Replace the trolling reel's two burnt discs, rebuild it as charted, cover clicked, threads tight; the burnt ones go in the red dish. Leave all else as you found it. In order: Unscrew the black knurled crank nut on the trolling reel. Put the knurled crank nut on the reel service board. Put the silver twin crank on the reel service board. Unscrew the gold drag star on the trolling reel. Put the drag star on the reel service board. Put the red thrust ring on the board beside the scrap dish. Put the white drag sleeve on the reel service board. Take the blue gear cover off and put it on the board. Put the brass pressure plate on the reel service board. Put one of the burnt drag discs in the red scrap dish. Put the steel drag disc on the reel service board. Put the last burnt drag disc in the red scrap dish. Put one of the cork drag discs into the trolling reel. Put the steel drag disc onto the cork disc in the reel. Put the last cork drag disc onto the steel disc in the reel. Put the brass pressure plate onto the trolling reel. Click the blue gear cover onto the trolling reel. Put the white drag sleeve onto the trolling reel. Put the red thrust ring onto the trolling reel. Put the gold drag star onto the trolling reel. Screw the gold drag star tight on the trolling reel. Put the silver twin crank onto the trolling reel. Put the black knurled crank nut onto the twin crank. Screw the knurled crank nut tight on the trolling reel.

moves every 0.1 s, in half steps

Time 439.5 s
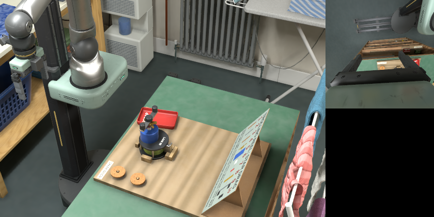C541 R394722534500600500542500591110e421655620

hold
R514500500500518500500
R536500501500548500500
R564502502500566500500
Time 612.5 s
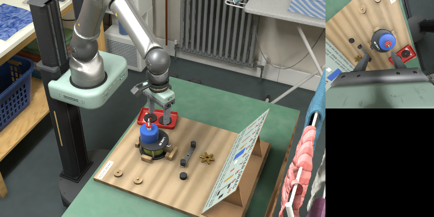C541 R498755531500600500433500574067e449666601

R588550475500478500500
R586558477500478500500
R584564477500478500500e562560460
R579566478500478498500e559564463
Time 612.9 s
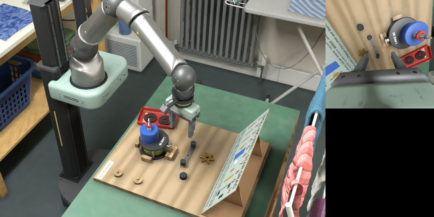C541 R517767526499600501421499562067e463678591

R579568478498478498500
R575570480498478500500
R569568481500478500500
R552556485500478498500
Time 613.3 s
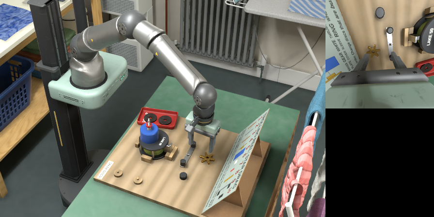C541 R534782521499600501412499547067e474695583

R534540490498478498500
R515520496
R504508501500496500500
R500500500
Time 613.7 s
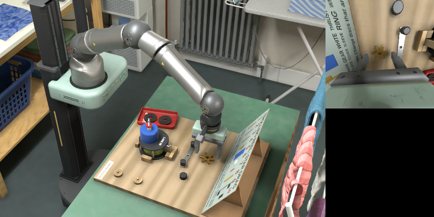C541 R538788520500600500407500538067e477701580

hold
hold
R500508500
R500516500
R500522500
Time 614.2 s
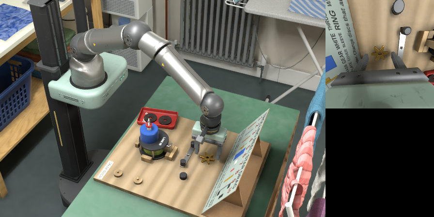C541 R538789520500600500407500538067e477701580

R500522500
R500518500500498500500
R500510500
R500504500
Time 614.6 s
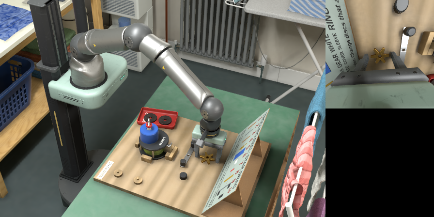C541 R538793520500600500407500537067e478703580

hold
hold
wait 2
R500500500500500500460
R500500500500500500460
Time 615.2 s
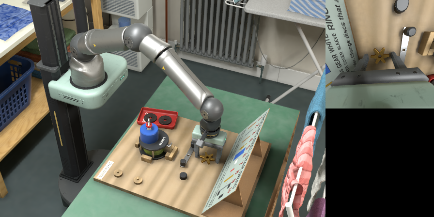C541 R538793520500600500407500537067e478703580

R500500500500500500460
R500500500500500500490
R500486500500500500490
R498462500500498500490
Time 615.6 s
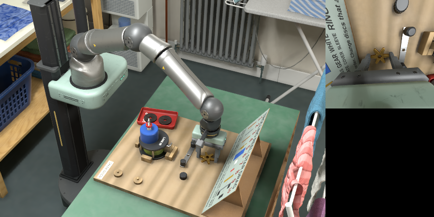C541 R538792520500600500407500537054e478702580

R485436504500492500500
R466416510500484500500
R444410515500480500500
R427420519500480500500
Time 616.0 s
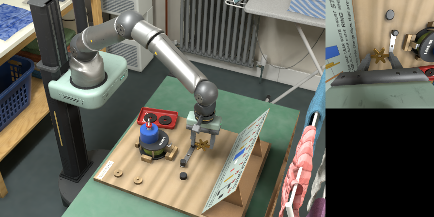C541 R531775522500600500404500527054e470690584

R418430524500480500500
R412436525502480500500
R408444524502480500500
R406450526500478502500
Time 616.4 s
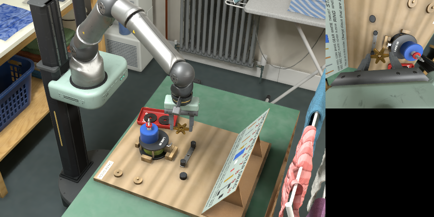C541 R512761527501600500401501512054e455674592

R404456528500478502500
R402462528502480500500
R414476523502480500500
R437494518500480500500
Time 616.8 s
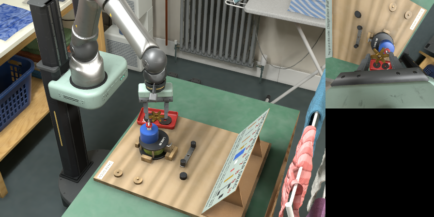C541 R491753533501600500400501496054e440663602

R464504509500484502500
R486504502
hold
R500500500
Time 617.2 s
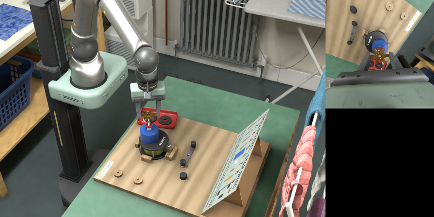C541 R486754534500600500401500488054e438662603

hold
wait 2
R500510500
R500522500
R500526498
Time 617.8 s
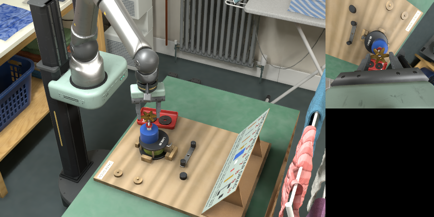C541 R486756534500600500401500489054e438662603

R500524500
R500524500
R502524500
R500518500
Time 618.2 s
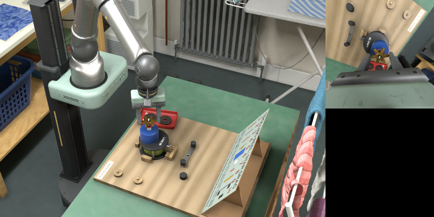C541 R486762534500600500401500489054e440663601

R500510500
hold
hold
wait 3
R500502500500546498500
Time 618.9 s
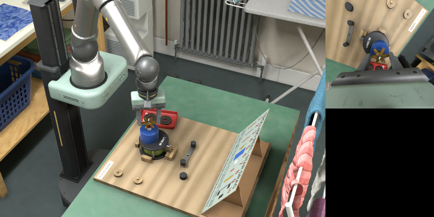C541 R486763534500600500401500489054e440664601

R500502500500592498500
R500502500500608500500e521500511
R500502500500608500500
R500502500500608500500
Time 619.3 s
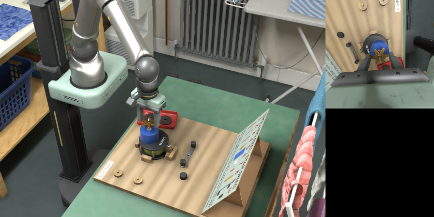C541 R486763534500600500420500560054e443664603

R500502500500608498500
R500502500500608500500
R500502500500610500500
R500502500500610500500
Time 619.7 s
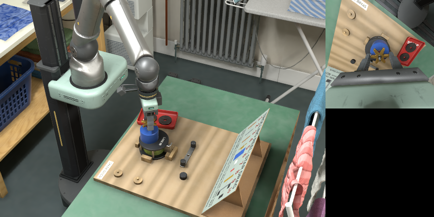C541 R486763534500600500491500600054e446664605

R498502500500608500500
R498502500500608500500
R498502500500608500500
R498502500500608500500
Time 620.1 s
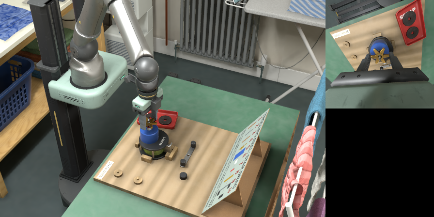C541 R486763534501600500567500574054e450664607

R498502500500610500500e524506513
R498502500500608500500
R500502500500608500500
R500502500502608500500
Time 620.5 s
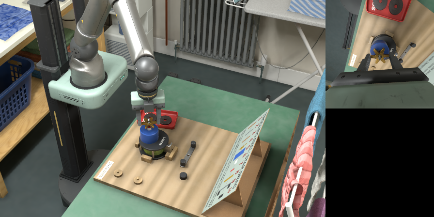C541 R486763534501600500600499500054e454665610

R500502500502608500500
R500502500500610500500
R500502500500610500500
R500502500500608500500
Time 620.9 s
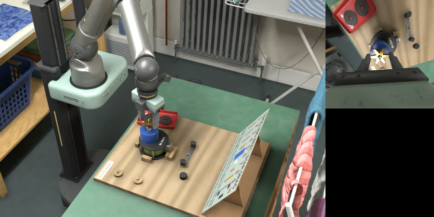C541 R486763534501600500567500426054e459667612

R500502500500608500500
R500502500500608500500
R500502500502608500500e540518515
R500502500502608500500
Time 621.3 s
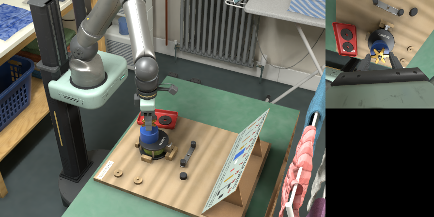C541 R486763534501600500490500400054e466670616

R500502500502600502500
R500502500502562500500
R500502500500522500500
hold
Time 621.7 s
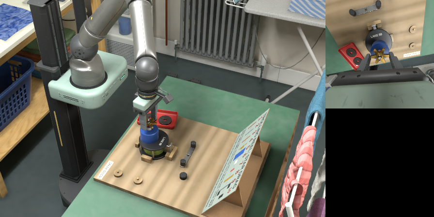C541 R486763534500600500445500417054e471672618

hold
R500502500500498500512
hold
hold
